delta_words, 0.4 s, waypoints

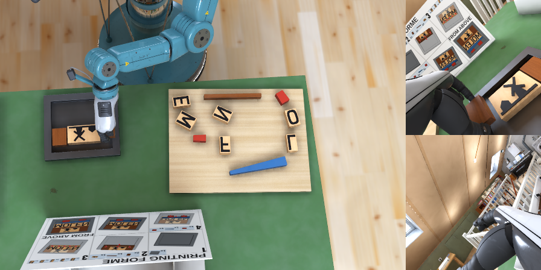R -329 962 545, 43 -1 -90, -90 -1 -43, 96, tips 15 -12 123, 21 106 124, 4 106 125. L -178 1436 449, 1 100 0, -10 0 100, 29, tips 15 -16 124, 15 -76 125, 6 -45 63. Base. Camera 1492, 6 96 29, 100 -6 0

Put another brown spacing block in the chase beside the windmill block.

R right 0t500500500 L left 1 down 12 near 1 cw 1 tipleft 1 close 15t500486498i501514497m500500500 B500500500
